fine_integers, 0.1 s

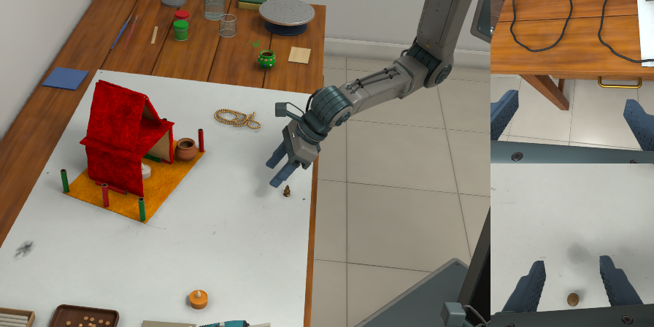R 423 -361 829, 44 -30 -85, -54 -84 1, 56. L 705 250 952, 60 -33 -73, -67 -71 -23, 110. Camera 1249 515 1812, -50 -60 -62, -78 62 4
42292,-36091,82917,27524,-8025,7872,5593,70496,24992,95235,26192,-11721,11232,11000

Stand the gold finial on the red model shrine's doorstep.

38801,-33577,83142,28273,-7514,7340,5593,70530,24985,95211,26194,-11721,11243,11000
